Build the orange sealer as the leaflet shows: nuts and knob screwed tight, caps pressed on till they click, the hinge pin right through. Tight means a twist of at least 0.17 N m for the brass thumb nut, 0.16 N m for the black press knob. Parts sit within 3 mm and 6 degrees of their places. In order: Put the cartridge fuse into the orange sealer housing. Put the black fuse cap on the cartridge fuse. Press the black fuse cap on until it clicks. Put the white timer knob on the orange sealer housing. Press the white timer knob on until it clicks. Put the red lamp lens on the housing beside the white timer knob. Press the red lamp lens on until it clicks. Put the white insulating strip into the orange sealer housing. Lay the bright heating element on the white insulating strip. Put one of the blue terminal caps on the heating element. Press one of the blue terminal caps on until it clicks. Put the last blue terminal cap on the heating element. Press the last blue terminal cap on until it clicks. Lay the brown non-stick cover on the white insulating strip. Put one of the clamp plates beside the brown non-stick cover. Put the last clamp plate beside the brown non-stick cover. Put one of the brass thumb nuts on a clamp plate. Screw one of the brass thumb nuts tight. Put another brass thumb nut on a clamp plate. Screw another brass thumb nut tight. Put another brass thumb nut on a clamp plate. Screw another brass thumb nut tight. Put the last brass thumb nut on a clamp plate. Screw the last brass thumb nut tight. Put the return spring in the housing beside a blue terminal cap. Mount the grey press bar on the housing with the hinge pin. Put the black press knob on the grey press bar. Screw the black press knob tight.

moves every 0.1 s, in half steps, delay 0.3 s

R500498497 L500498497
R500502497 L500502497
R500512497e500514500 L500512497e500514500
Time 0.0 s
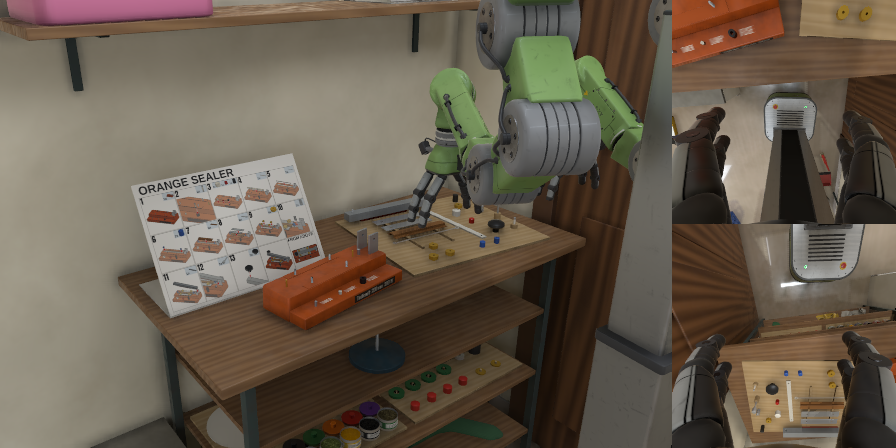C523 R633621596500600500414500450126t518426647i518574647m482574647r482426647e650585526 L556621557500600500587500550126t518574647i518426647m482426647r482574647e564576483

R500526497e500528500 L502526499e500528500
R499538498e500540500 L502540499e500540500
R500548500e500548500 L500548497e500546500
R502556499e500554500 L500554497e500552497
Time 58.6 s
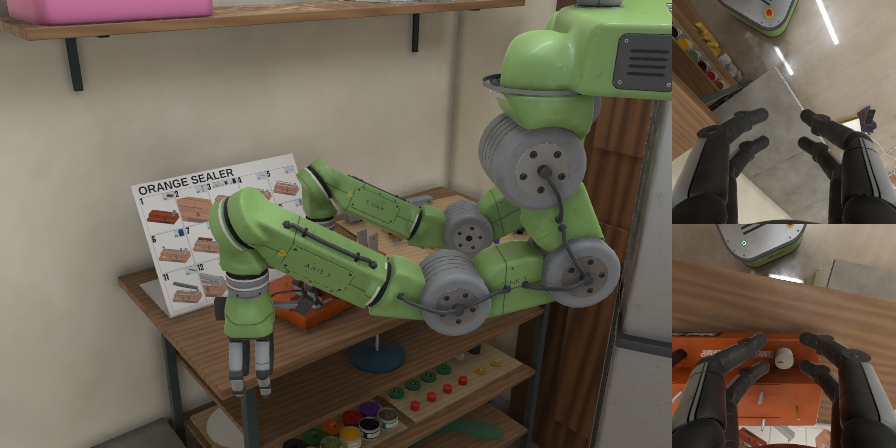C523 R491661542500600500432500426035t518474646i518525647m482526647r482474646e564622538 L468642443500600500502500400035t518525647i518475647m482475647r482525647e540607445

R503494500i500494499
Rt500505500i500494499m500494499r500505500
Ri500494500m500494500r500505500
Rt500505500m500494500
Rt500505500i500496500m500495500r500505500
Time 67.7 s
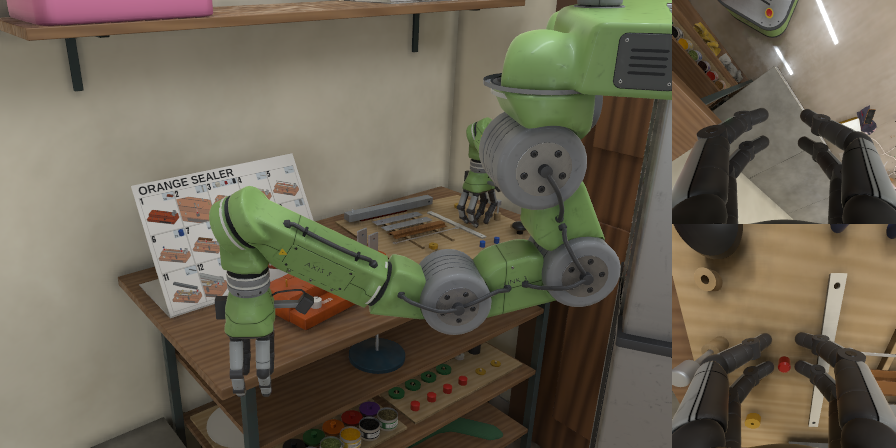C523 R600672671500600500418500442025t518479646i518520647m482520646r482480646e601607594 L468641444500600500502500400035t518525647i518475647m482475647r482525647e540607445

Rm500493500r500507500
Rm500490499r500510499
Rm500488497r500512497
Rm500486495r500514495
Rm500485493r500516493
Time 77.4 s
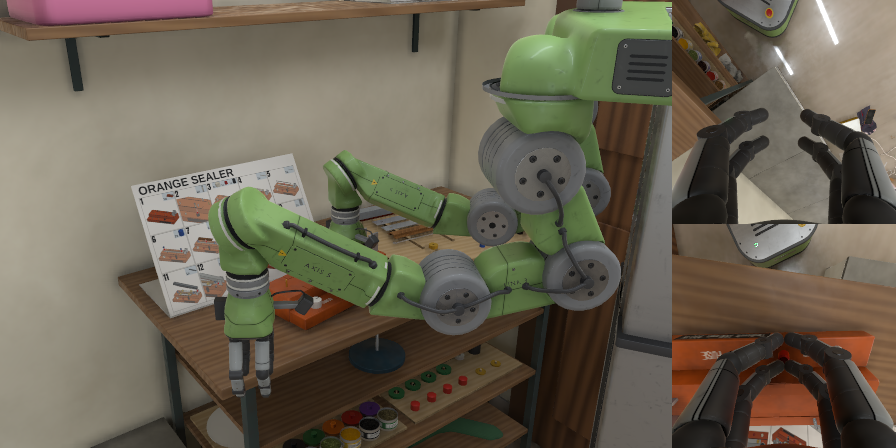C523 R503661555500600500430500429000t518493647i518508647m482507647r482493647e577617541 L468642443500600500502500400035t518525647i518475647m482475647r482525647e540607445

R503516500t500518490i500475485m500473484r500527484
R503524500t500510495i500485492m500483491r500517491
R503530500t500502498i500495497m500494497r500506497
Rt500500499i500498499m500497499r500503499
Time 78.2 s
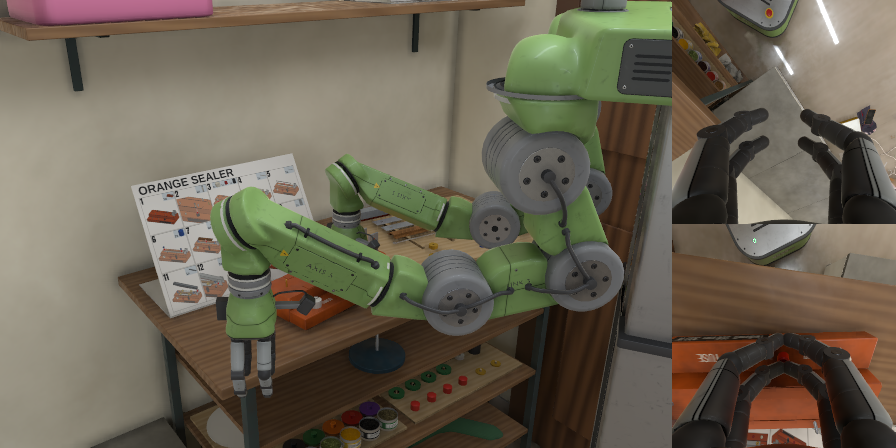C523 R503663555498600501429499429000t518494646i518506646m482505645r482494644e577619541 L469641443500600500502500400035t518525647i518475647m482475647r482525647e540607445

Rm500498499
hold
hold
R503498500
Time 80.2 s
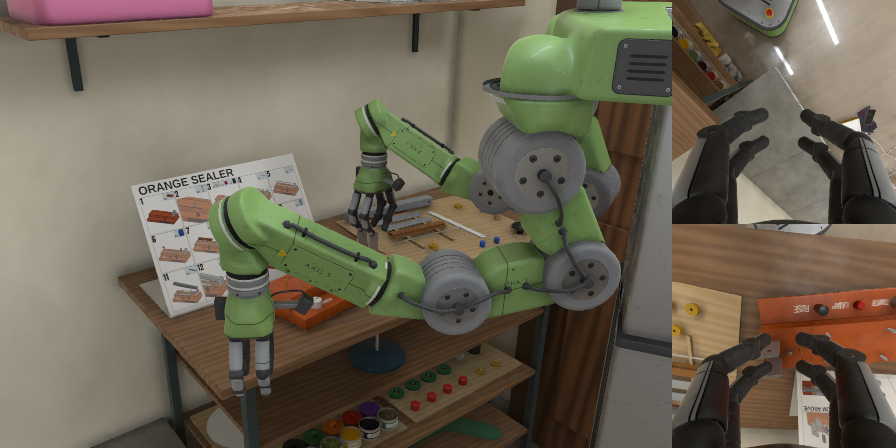C523 R522642593499600499426499433025t518479647i518521647m482522646r482478646e582604551 L468642444500600500502500400035t518525647i518475647m482475647r482525647e540607445

R602510583502506499500
R603516579502506499500
R605522578502506499500
R600528581502506499500
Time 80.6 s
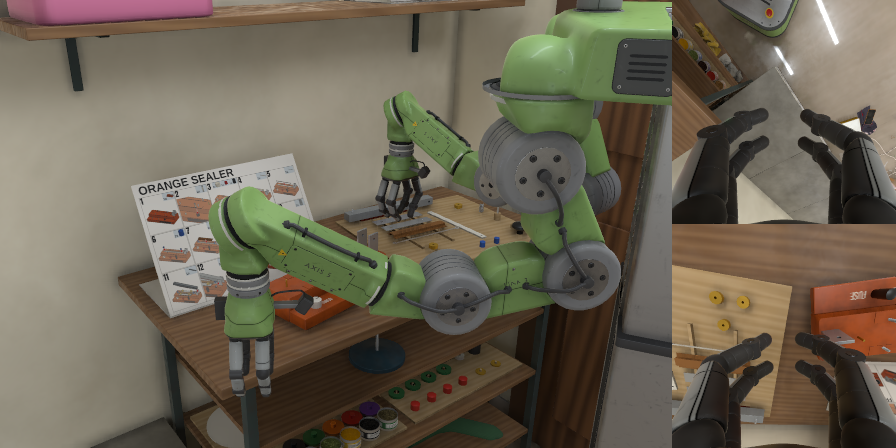C523 R540642613499600499423499437025t518479647i518520647m482521646r482479646e586603556 L468642444500600500502500400035t518525647i518475647m482475647r482525647e540607445

R592532587502506499500
R585536594
R580540597503504498500
R577542597503506498500
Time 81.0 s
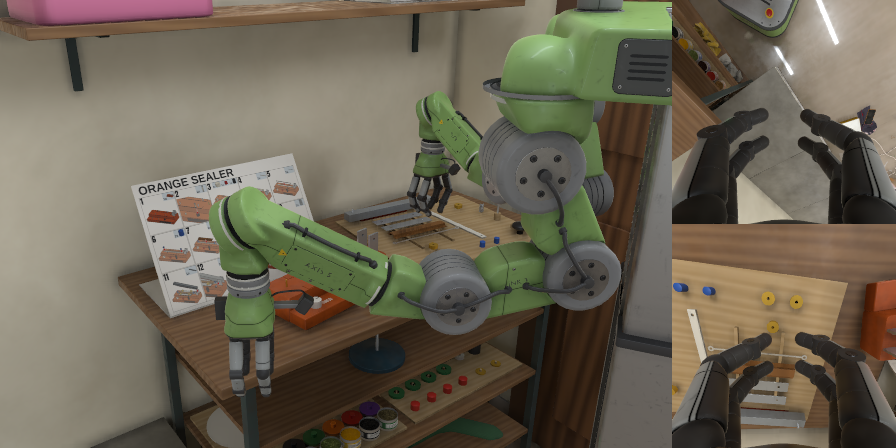C523 R561646629499600499420499440025t518479647i518520647m482521646r482479646e591604562 L468641444500600500502500400035t518525647i518475647m482475647r482525647e540607445

R576546596503506500500
R570548585503504500500
R555548566504504499500
R534536542
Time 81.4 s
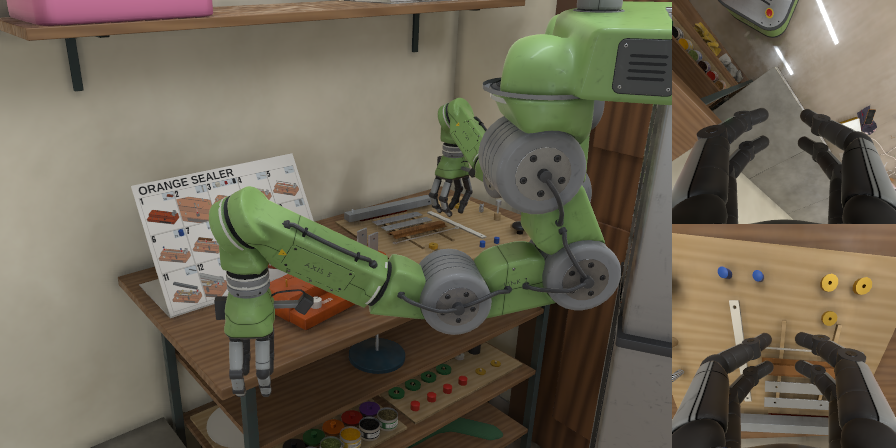C523 R577654649500600499418499443025t518479647i518520647m482521646r482479646e594606576 L468641444500600500502500400035t518525647i518475647m482475647r482525647e540607445

R515518519
hold
hold
hold
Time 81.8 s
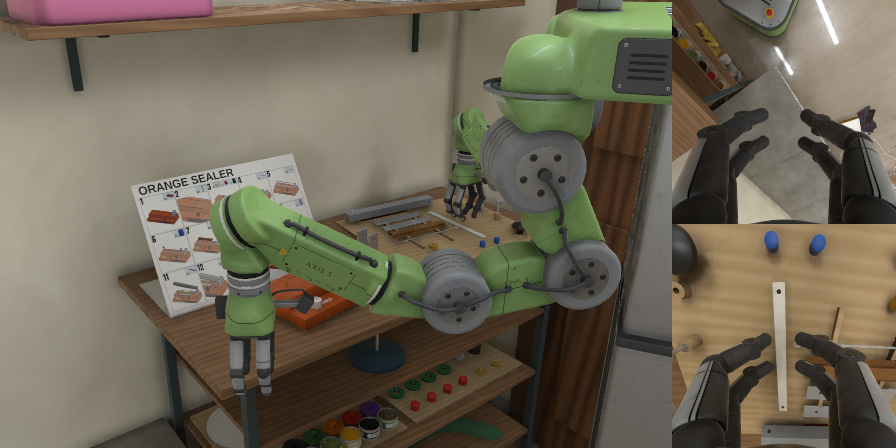C523 R589664663500600498416499445025t518479647i518520647m482521646r482479646e597607588 L468641444500600500502500400035t518525647i518475647m482475647r482525647e540607445

hold
hold
R499500496
hold
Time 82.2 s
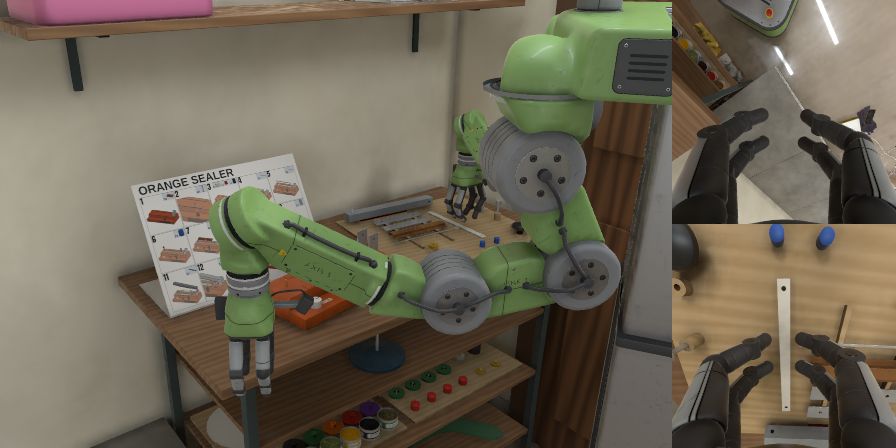C523 R589664664500600500416500445025t518479647i518520647m482521646r482479646e597607588 L468641444500600500502500400035t518525647i518475647m482475647r482525647e540607445

hold
hold
hold
hold
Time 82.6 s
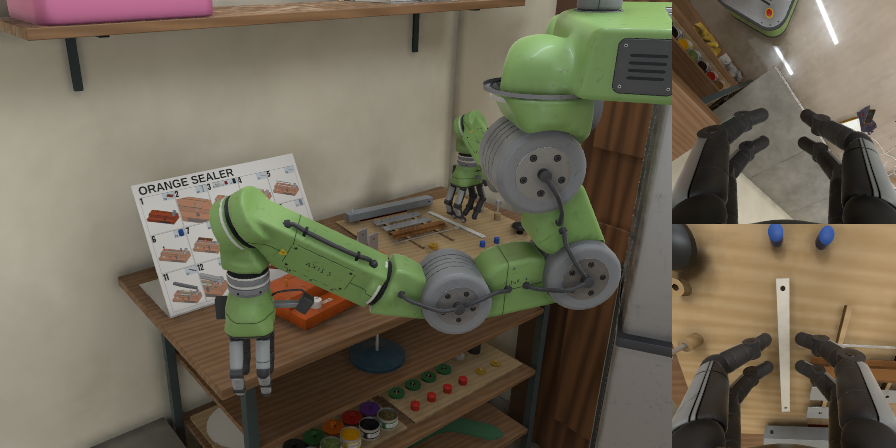C523 R589665664500600500416500445025t518479647i518520647m482521646r482479646e597608587 L468641444500600500502500400035t518525647i518475647m482475647r482525647e540607445

hold
R502514499
R500530497
R500536497
R502530499
R502516499
hold
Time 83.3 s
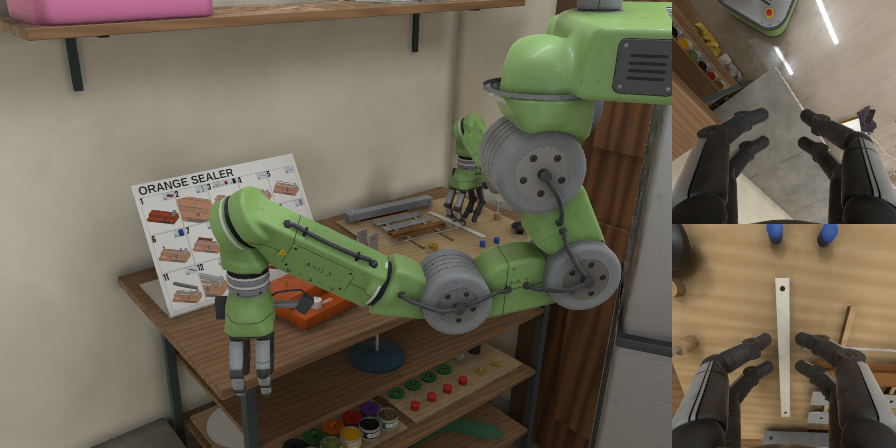C523 R589668664500600500416500445025t518479647i518520647m482521646r482479646e597609587 L468641444500600500502500400035t518525647i518475647m482475647r482525647e540607445

hold
Rt500505500i500495500m500496500r500504500
hold
Rt500505500m500496500
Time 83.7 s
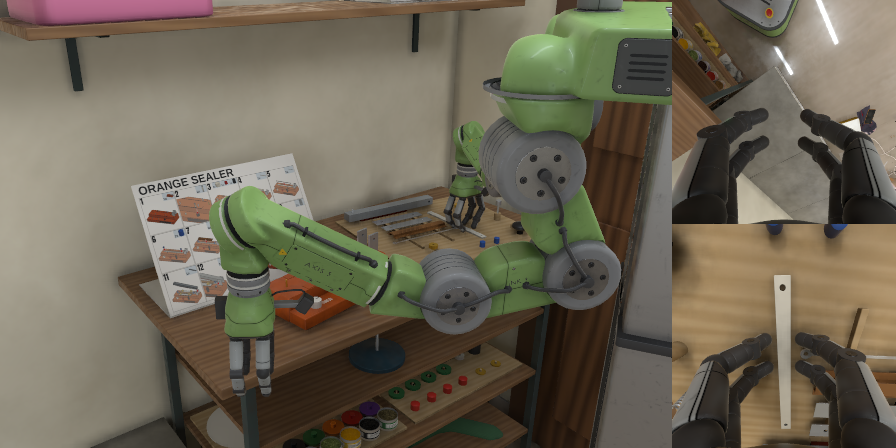C523 R589672664500600500416500445025t518479647i518520646m482521646r482479646e597611587 L468641444500600500502500400035t518525647i518475647m482475647r482525647e540607445

Rt500505500i500495500m500496500r500504500
Rt500505500i500495500m500496500r500504500
Rt500506499m500496500
Rt500501500i500499500m500496500r500504500
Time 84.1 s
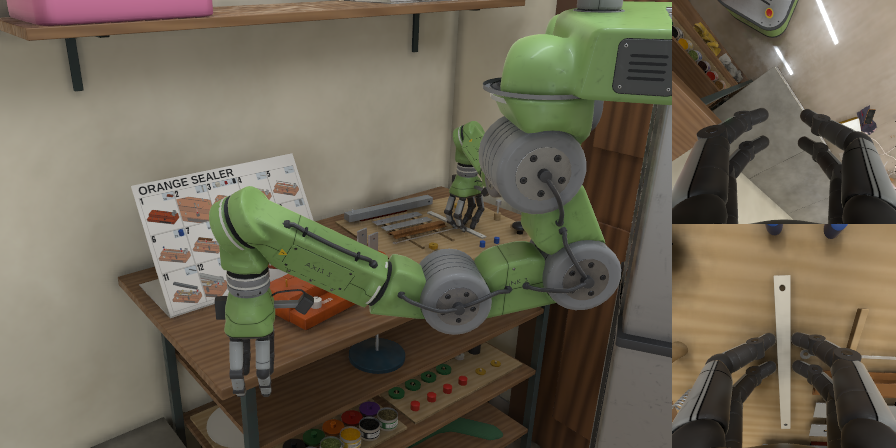C523 R589672664500600500416500445016t518484647i518516646m482517646r482483646e597611587 L468641444500600500502500400035t518525647i518475647m482475647r482525647e540607445

Ri500500499m500496500r500504500
Ri500501500m500501500
Rt500505498i500494498m500496498r500503498
Rt500508497i500490497m500492497r500507497
Rm500491497
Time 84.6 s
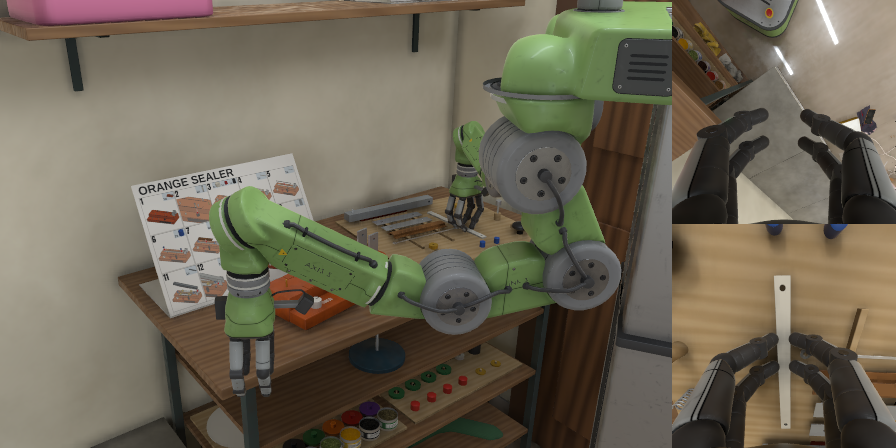C523 R589672664500600500416500445011t518487647i518514647m482513647r482487647e597611587 L468641444500600500502500400035t518525647i518475647m482475647r482525647e540607445

Rt500506498
Ri500493498m500494498r500505499
Rt500503499i500493497m500493497r500507497
Rt500504498i500491496m500492496r500508496
Rt500505498i500490496m500490496r500510496
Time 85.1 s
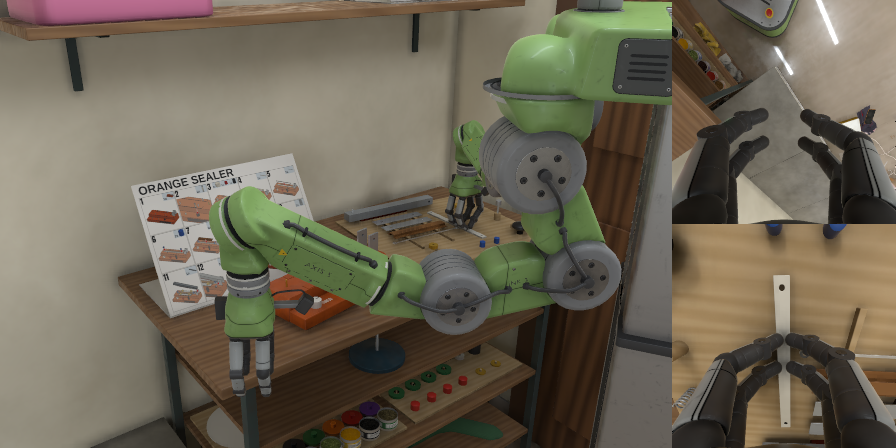C523 R589671664500600500416500445001t518492645i518509645m482509645r482490645e597611587 L468642444500600500502500400035t518525647i518475647m482475647r482525647e540607445

R500492497500502500500t500506497i500489495m500489495r500511495
R498472494500504500500t500507497i500487494m500488495r500512495
R488456489500508500500i500486494m500487494r500514494
R476456476500512500500t500509496i500485493m500486493r500515493
R456456458500516500500t500510495i500484492m500485492r500516492
R436452436498522501500
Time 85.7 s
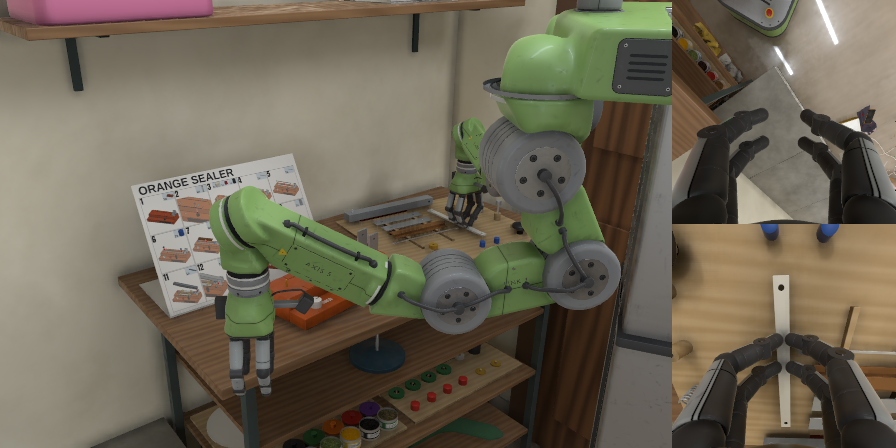C523 R589668663500600500415501447001t518492645i518509645m482509645r482489645e597610587 L468641444500600500502500400035t518525647i518475647m482475647r482525647e540607445

R419448424498528501500
R410448416498532501500
R408450413498532501500
R406452411497532500500
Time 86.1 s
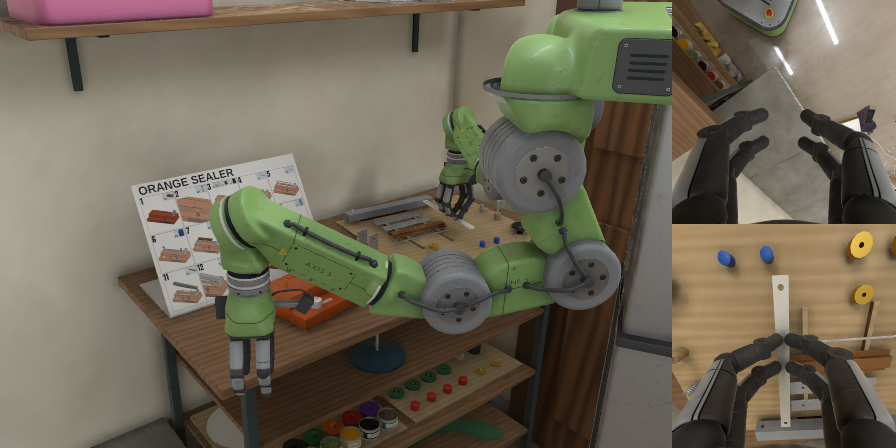C523 R578659654500600500409500459001t518492645i518509645m482509645r482489645e594610580 L468641444500600500502500400035t518525647i518475647m482475647r482525647e540607445

R406456411497534500500e477478455
R406462411498536501500
R405466409498536501500
R404472408497536500500
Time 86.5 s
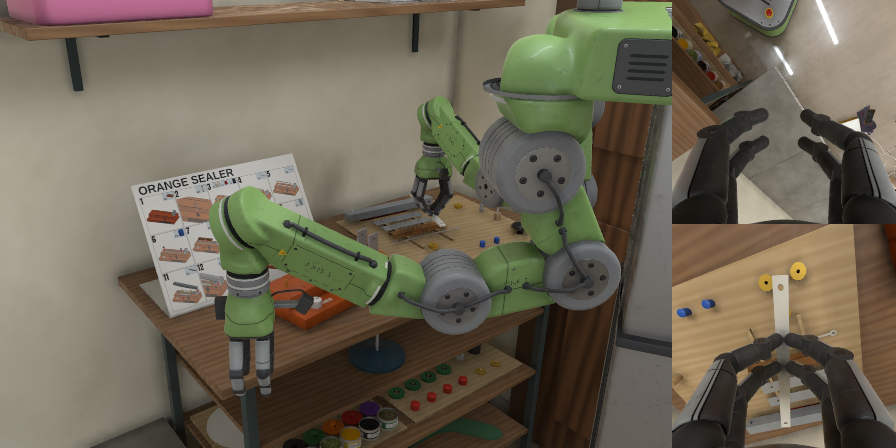C523 R559649636500600501402500481001t518492645i518508645m482509645r482489645e589609569 L468642444500600500502500400035t518525647i518475647m482475647r482525647e540607445

R401474408497536500500
R401480408498538501500e469486476 Le500502500
R401484408498538501500
R401490408498538501500
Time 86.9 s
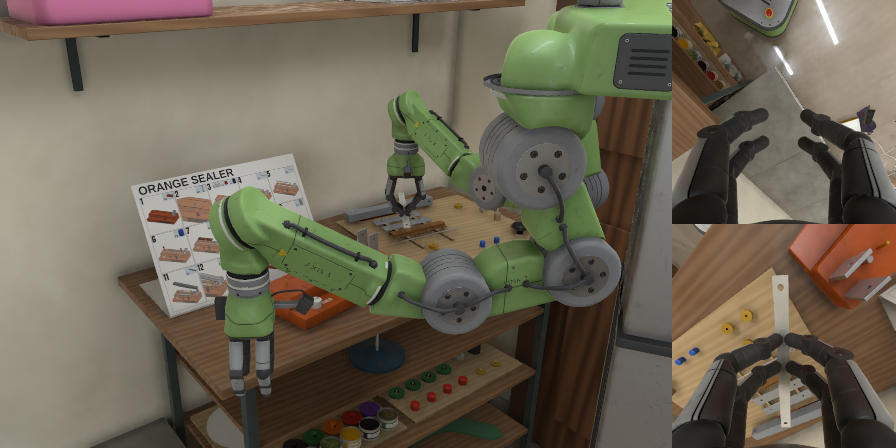C523 R539642617501600501400501507001t518492645i518508645m482509645r482489645e584606561 L468642444500600500503500400035t518525647i518475647m482475647r482525647e540606445

R401494408500536503500
R401500408500536503500
R403504406498536501500
R403508406498536501500
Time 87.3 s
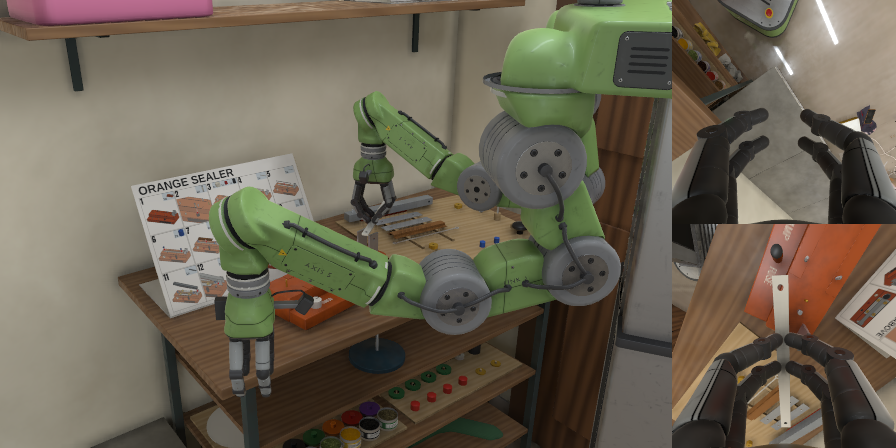C523 R518640599501600501406501533001t518492645i518508645m482509645r482489645e577605556 L468642444500600500502500400035t518525647i518475647m482475647r482525647e540607445

R403516406500536503500
R402522409500536503500
R422536427498530504500
R454554455498518504500
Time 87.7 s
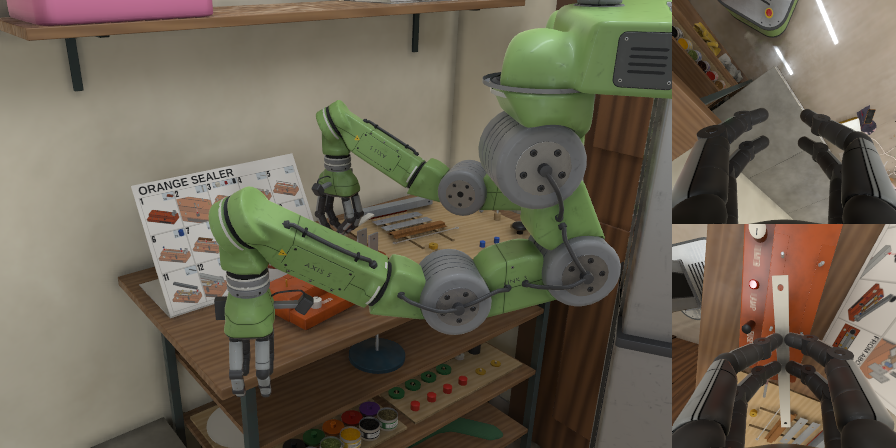C523 R498641580502600500417501556001t518492645i518509645m482509645r482489645e565605553 L468642444500600500502500400035t518525647i518475647m482475647r482525647e540607445

R484554480500508503500
R498528494
R503506500
hold
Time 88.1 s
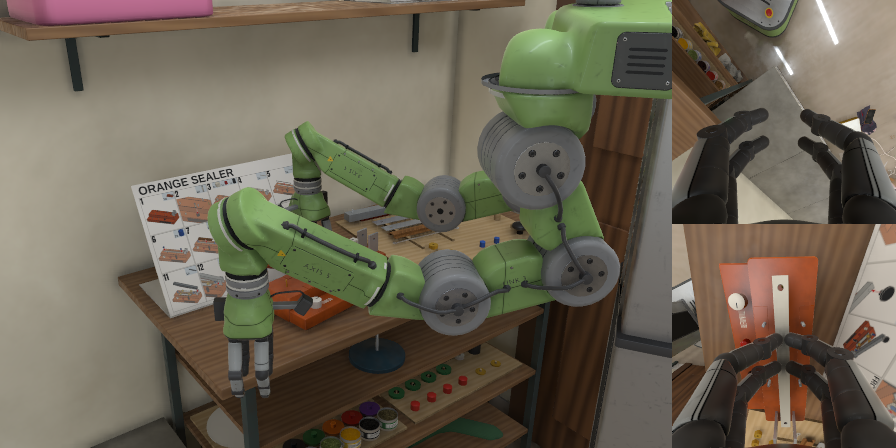C523 R484651567501600500429501570001t518492645i518509645m482509645r482489645e554612549 L468642443500600500502500400035t518525647i518475647m482475647r482525647e540607445

hold
hold
R501498502
R502498503
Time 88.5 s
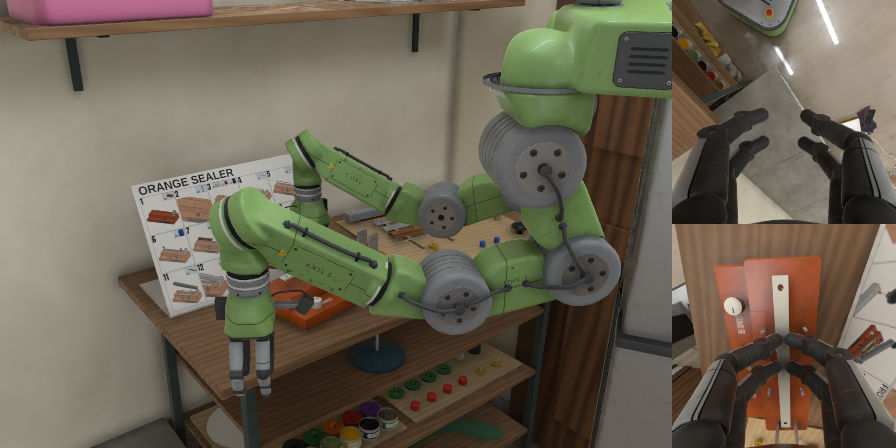C523 R484653566500600500429500570001t518492645i518509645m482509645r482489645e554616549 L468642443500600500502500400035t518525647i518475647m482475647r482525647e540607445

hold
R504498502
hold
hold
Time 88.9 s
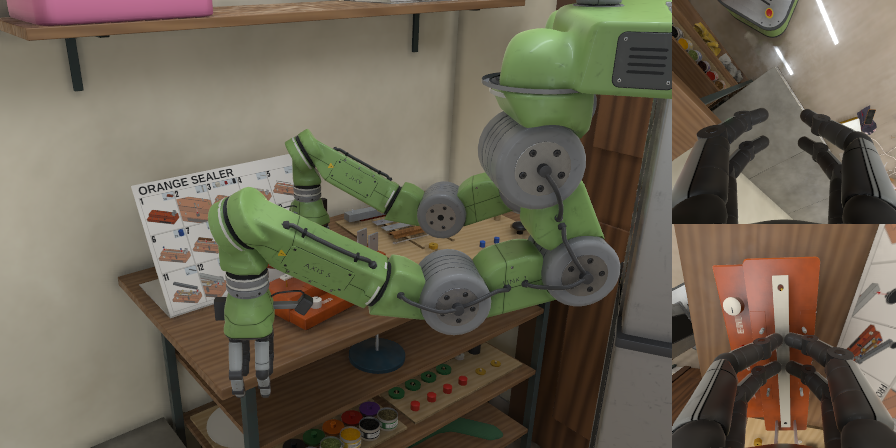C523 R483653567500600500429500570001t518492645i518509645m482509645r482489645e554616549 L468642443500600500502500400035t518525647i518475647m482475647r482525647e540607445

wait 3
R503500500
R501504502
R501506502
R503504500500502500500
R503502500
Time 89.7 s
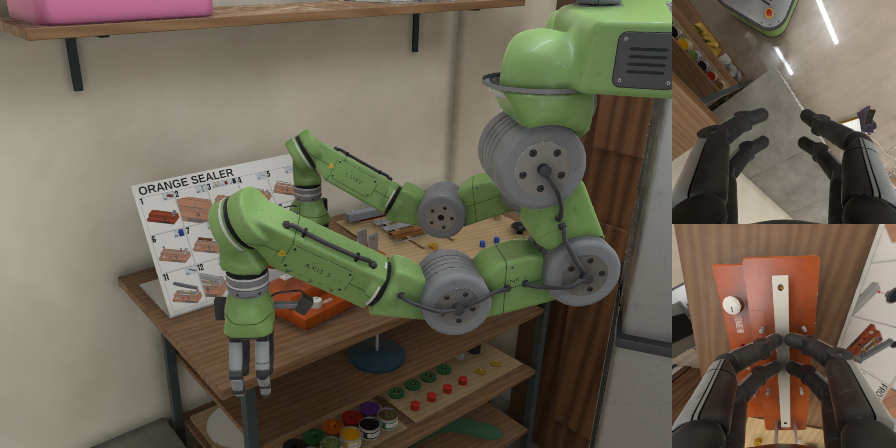C523 R484653567500600500429500570001t518492645i518509645m482509645r482489645e554616549 L468642443500600500502500400035t518525647i518475647m482475647r482525647e540607445

R503504500
R503504500
R503506500
R502508499
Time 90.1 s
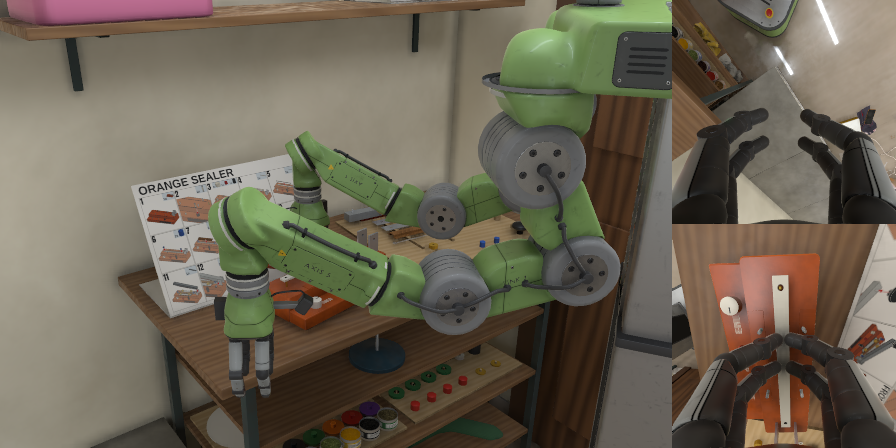C523 R483654567500600500430500571001t518492645i518509645m482509645r482489645e554616549 L468642443500600500502500400035t518525647i518475647m482475647r482525647e540607445

R502508499
R503506500
R503506500
R503508500
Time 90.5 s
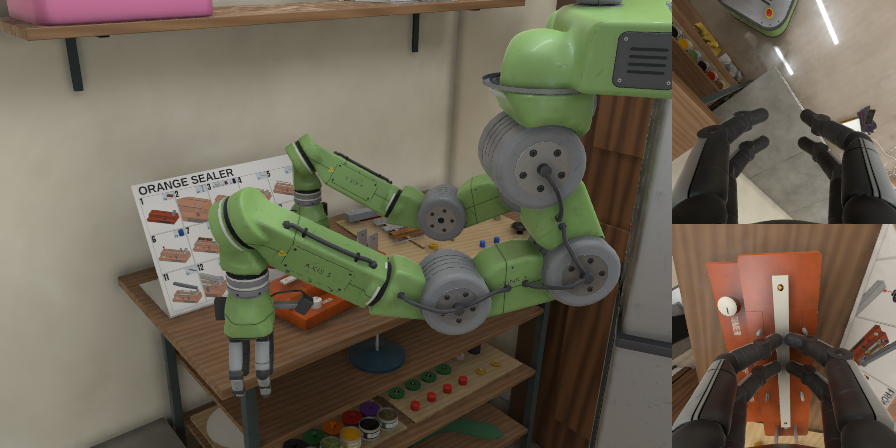C523 R483656567500600500429500571001t518492645i518509645m482509645r482489645e554617549 L468642443500600500502500400035t518525647i518475647m482475647r482525647e540607445

R503508500
R503504500
hold
R503500500
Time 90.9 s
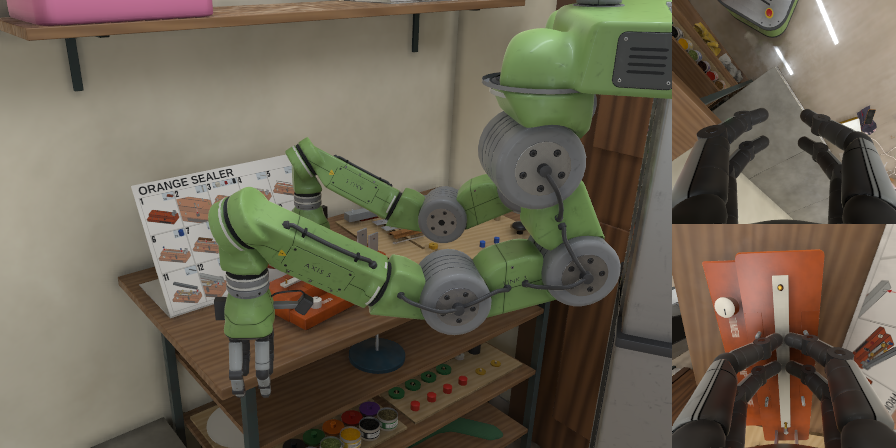C523 R483658567500600500429500571001t518492645i518509645m482509645r482489645e554619549 L468642443500600500502500400035t518525647i518475647m482475647r482525647e540607445

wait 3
Rr500517492
Rt500505497i500490495m500490495r500511495
Rt500496500i500502499m500502499r500500499
Rt500490501i500510501m500510501r500492501
Rt500488502i500512502m500512502r500491501
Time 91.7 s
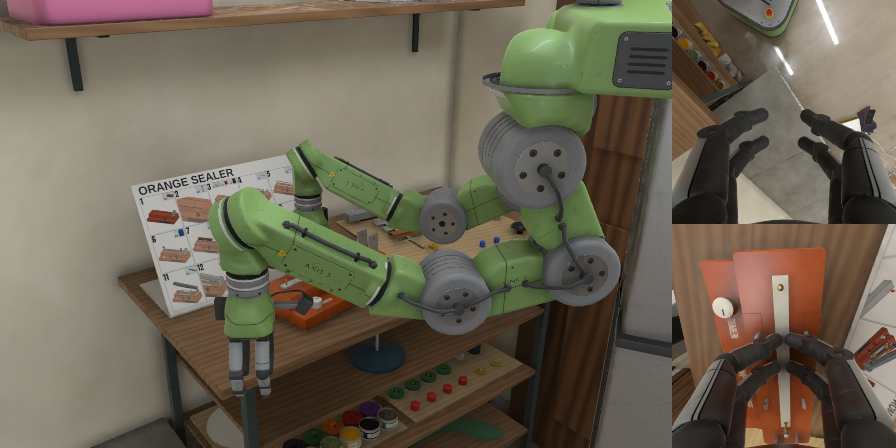C523 R484658567500600500430500571001t518492645i518509645m482509645r482489646e555619549 L468642443500600500502500400035t518525647i518475647m482475647r482525647e540607445

Rt500492501i500512502
Ri500512503m500504501r500496501
Ri500512502
Rt500497501i500512503
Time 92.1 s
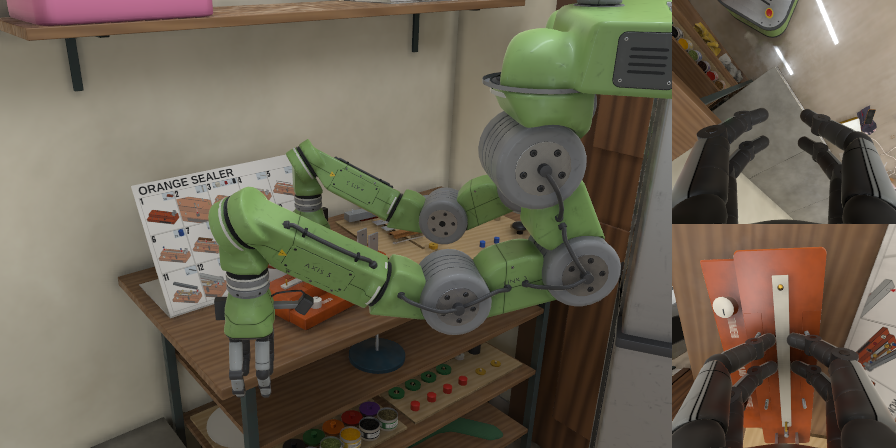C523 R484658567500600500430500571013t518483646i518512645m482517646r482483646e555619549 L468642443500600500502500400035t518525647i518475647m482475647r482525647e540607445

Ri500514503
Rt500496502i500515504
R500498500i500516504
R500492500i500516504
R499482498t500496501i500517504
R497474500t500496501
R498480501t500497500i500513503
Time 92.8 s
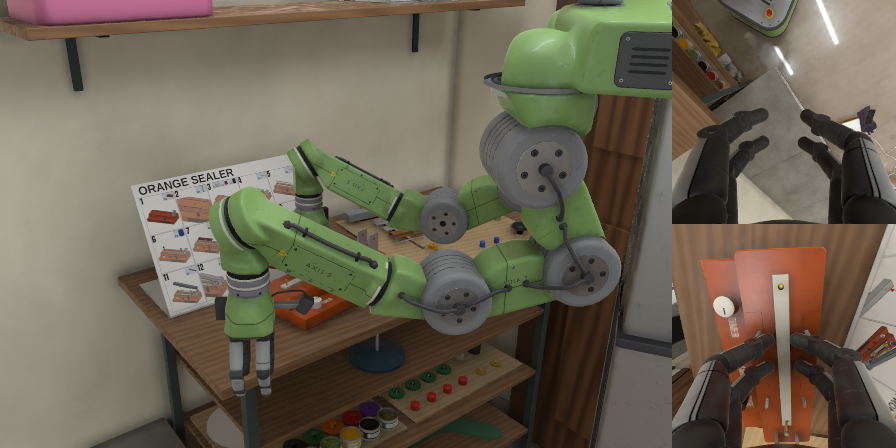C523 R484658567500600500429500571017t518482647i518515645m482520647r482480647e555619549 L468641443500600500502500400035t518525647i518475647m482475647r482525647e540607445

Rt500501499i500508501
Ri500494499
Rt500502500i500489498
Ri500489498
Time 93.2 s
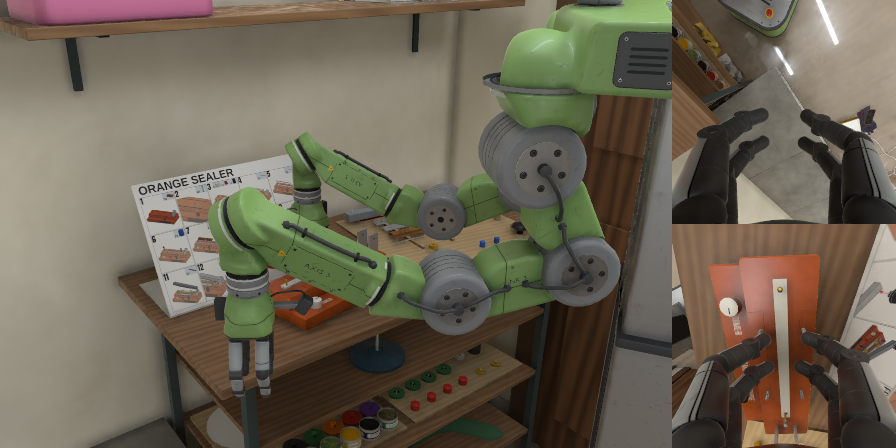C523 R483654567500600500429500571036t518478648i518529649m482520647r482480647e554617549 L468642443500600500502500400035t518525647i518475647m482475647r482525647e540607445

Rt500501500
R504498499
hold
hold
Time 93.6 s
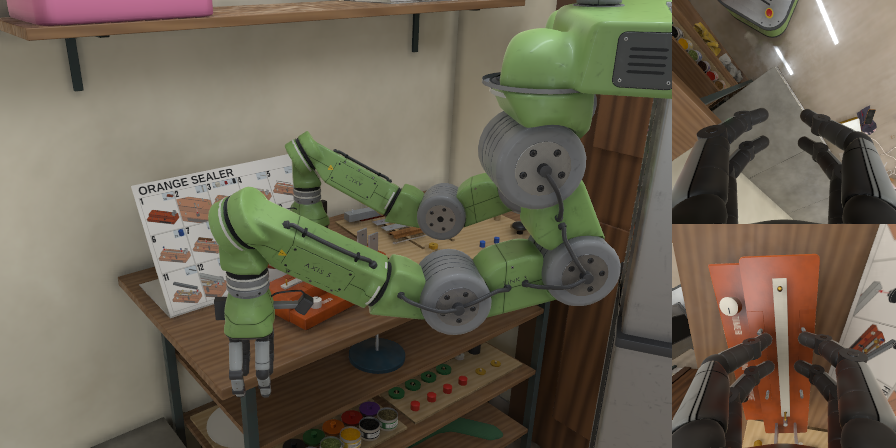C523 R483654567500600500429500571027t518480647i518522648m482520647r482480647e554617549 L468642443500600500502500400035t518525647i518475647m482475647r482525647e540607445

hold
R503492500
R503488500
R503490500
hold
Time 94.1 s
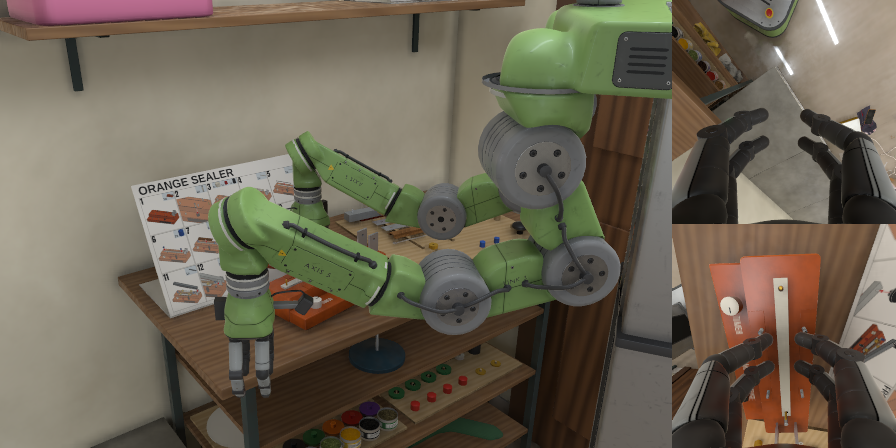C523 R484654567500600500429500571023t518481647i518520647m482520647r482480647e554617549 L468642443500600500502500400035t518525647i518475647m482475647r482525647e540607445

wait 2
Rt500497501i500502501m500503501r500498501
Rt500484504i500515504m500516504r500485504
Rt500466504i500535504m500535504r500465504
Rt500456501i500547500m500546500r500453500
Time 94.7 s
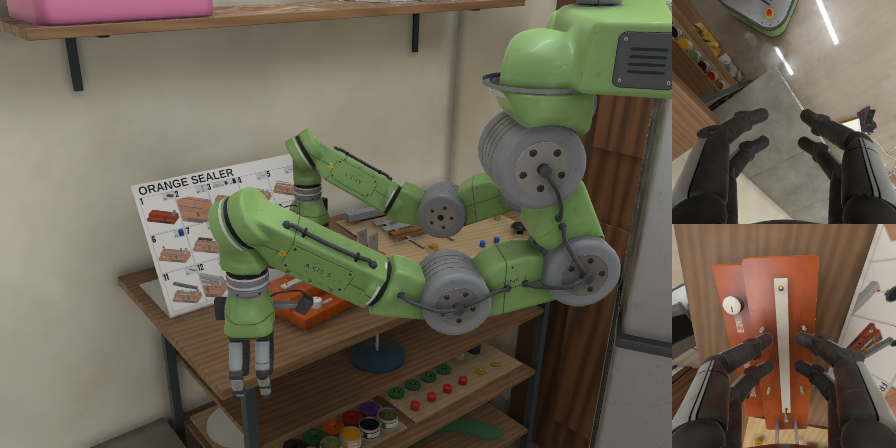C523 R484652567500600500430500571024t518480647i518520647m482520647r482480647e554616549 L468642443500600500502500400035t518525647i518475647m482475647r482525647e540607445

Rt500462497i500540496m500540496r500460496
Rt500477495r500476495
hold
hold
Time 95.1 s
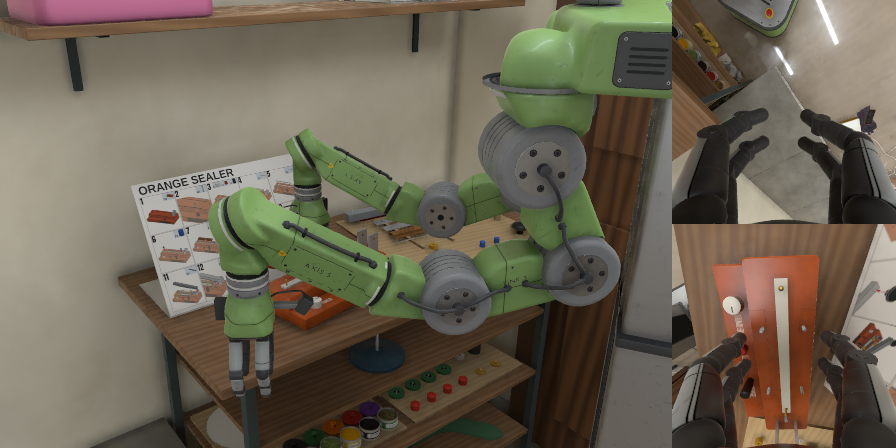C523 R484652567500600500429500571100t518442651i518558651m482557651r482442651e554616549 L468642443500600500502500400035t518525647i518475647m482475647r482525647e540607445

hold
hold
R511472507500494500500
R521450514500482500500
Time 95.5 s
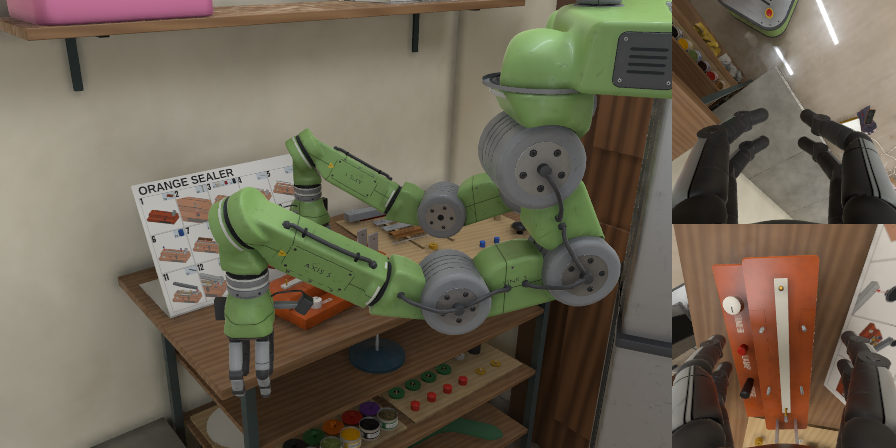C523 R484652567500600500430500571126t518426647i518573647m482573647r482427647e554616549 L468642443500600500502500400035t518525647i518475647m482475647r482525647e540607445

R539450530500458500500
R559466545500436500500
R581472563500418500500
R597472577500408500500
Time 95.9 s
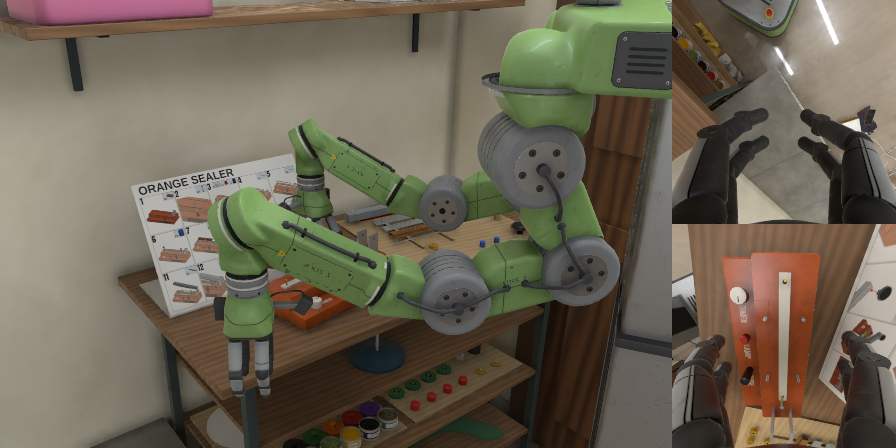C523 R486646569500600500423500564126t518426646i518573647m482574647r482427647e555612549 L468642443500600500502500400035t518525647i518475647m482475647r482525647e540607445

R602478580499406498500
R599486580500404497500
R598494578500404497500
R596502579502404499500
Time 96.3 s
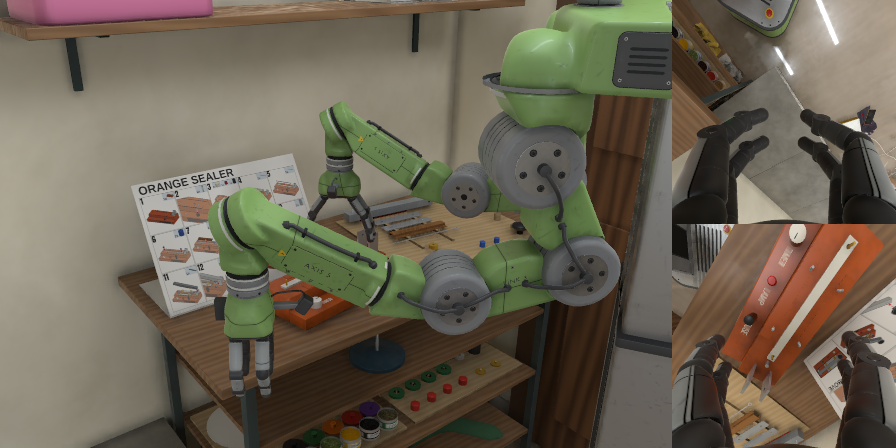C523 R503640582499600500401499510126t518426646i518573647m482574647r482427647e567606552 L468642443500600500502500400035t518525647i518475647m482475647r482525647e540607445

R596510579502404499500e542500510
R595518581502404499500
R595526581503406498500
R596532582503404498500
